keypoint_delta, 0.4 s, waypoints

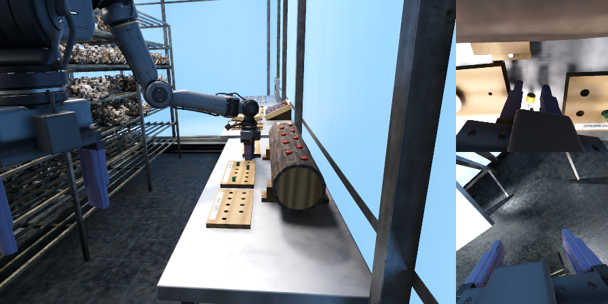R -193 149 292, 0 100 0, -50 0 -87, 94. L 78 368 1190, 0 100 0, -33 0 -94, 30. Base. Camera 381, -1 28 96, 100 4 0

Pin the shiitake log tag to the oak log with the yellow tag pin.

R500500500 L500500500510500528490500472
